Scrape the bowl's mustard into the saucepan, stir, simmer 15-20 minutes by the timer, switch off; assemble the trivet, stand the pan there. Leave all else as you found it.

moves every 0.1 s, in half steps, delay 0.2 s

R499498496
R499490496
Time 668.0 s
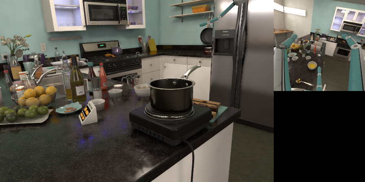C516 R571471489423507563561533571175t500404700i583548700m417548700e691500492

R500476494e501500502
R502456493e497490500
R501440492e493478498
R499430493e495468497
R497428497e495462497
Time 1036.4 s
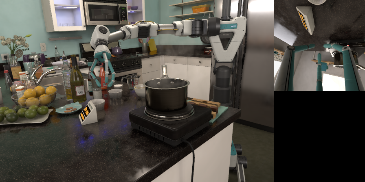C516 R460552467510573433598482496037t500475699i521513699m478513699e510494586

hold
hold
hold
hold
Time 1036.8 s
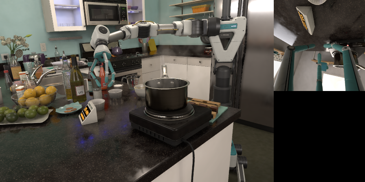C516 R460552467510573433598482496037t500475699i521513699m478513699e510494586

hold
hold
hold
hold
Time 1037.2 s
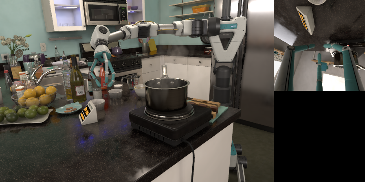C516 R460552467510573433598482496037t500475699i521513699m478513699e510494586

hold
hold
hold
hold
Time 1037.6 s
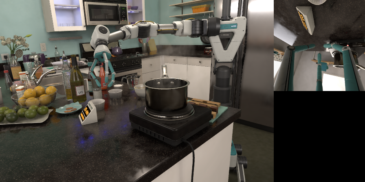C516 R460552467510573433598482496037t500475699i521513699m478513699e510494586

hold
hold
hold
hold
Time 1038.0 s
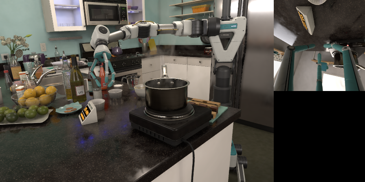C516 R460552467510573433598482496037t500475699i521513699m478513699e510494586

hold
hold
hold
hold
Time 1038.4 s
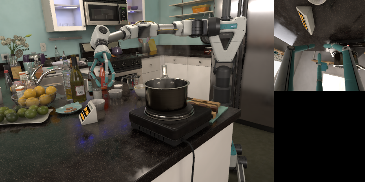C516 R460552467510573433598482496037t500475699i521513699m478513699e510494586

hold
hold
hold
hold
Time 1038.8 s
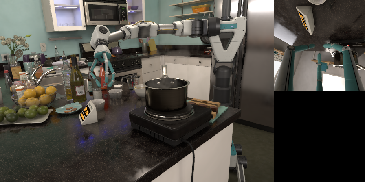C516 R460552467510573433598482496037t500475699i521513699m478513699e510494586

hold
hold
hold
hold
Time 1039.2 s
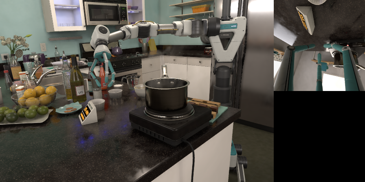C516 R460552467510573433598482496037t500475699i521513699m478513699e510494586

hold
hold
hold
hold
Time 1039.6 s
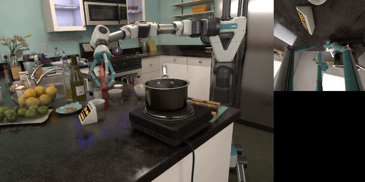C516 R460552467510573433598482496037t500475699i521513699m478513699e510494586

hold
hold
hold
hold
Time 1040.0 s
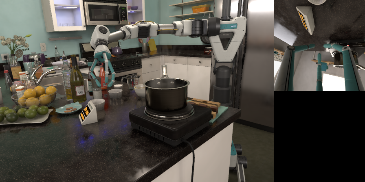C516 R460552467510573433598482496037t500475699i521513699m478513699e510494586

hold
hold
hold
hold
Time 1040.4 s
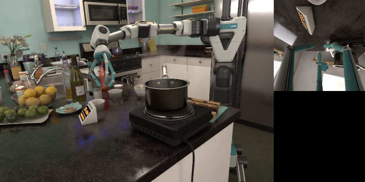C516 R460552467510573433598482496037t500475699i521513699m478513699e510494586

hold
hold
hold
hold
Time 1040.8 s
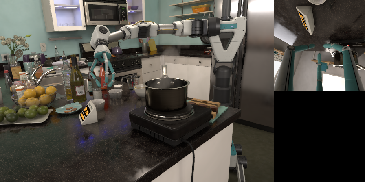C516 R460552467510573433598482496037t500475699i521513699m478513699e510494586

hold
hold
hold
hold
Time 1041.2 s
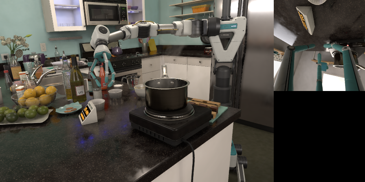C516 R460552467510573433598482496037t500475699i521513699m478513699e510494586

hold
hold
hold
hold
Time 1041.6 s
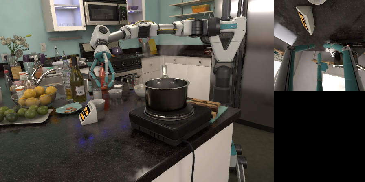C516 R460552467510573433598482496037t500475699i521513699m478513699e510494586

hold
hold
hold
hold
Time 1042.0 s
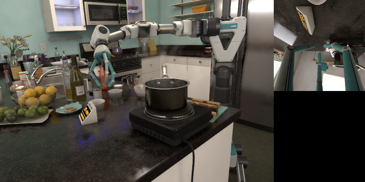C516 R460552467510573433598482496037t500475699i521513699m478513699e510494586

hold
hold
hold
hold
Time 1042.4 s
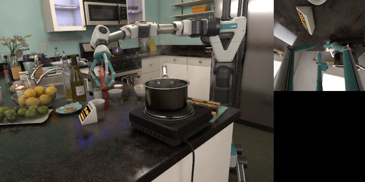C516 R460552467510573433598482496037t500475699i521513699m478513699e510494586

hold
hold
hold
hold
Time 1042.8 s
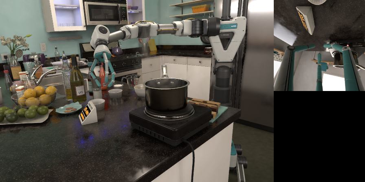C516 R460552467510573433598482496037t500475699i521513699m478513699e510494586

hold
hold
hold
hold
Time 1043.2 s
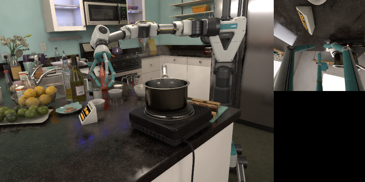C516 R460552467510573433598482496037t500475699i521513699m478513699e510494586

hold
hold
hold
hold
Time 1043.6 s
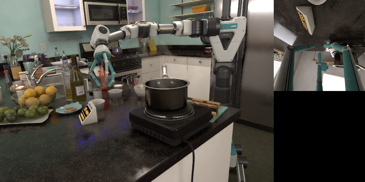C516 R460552467510573433598482496037t500475699i521513699m478513699e510494586

hold
hold
hold
hold
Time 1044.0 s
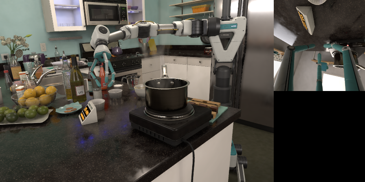C516 R460552467510573433598482496037t500475699i521513699m478513699e510494586

hold
hold
hold
hold
